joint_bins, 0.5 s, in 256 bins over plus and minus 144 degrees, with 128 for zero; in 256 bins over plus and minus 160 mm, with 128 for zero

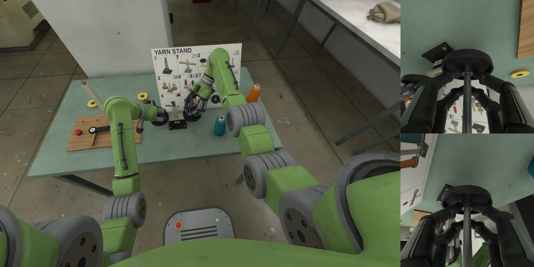R joints -4 43 33 21 104 -155 -135, 579 -21 83, -38 52 -76, -80 -59 0, 15, tips 18 -15 145, 18 16 145, -18 5 145, -18 -5 145. L joints 1 -17 62 78 53 -105 -84, 593 124 84, 55 -33 -77, 52 86 0, 16, tips 18 16 146, 18 -16 146, -18 -5 146, -18 6 146. Torso joints 576. Base. Camera 103 -8 649, 53 -7 -85, -12 -99 0

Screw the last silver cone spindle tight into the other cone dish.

128 128 127 129 128 128 127 0 128 128 128 128 128 128 128 128 128 128 128 128 128 128 128 128 128 129 127 0 128 121 124 128 136 123 128 136 121 128 120 121 128 128 128 128
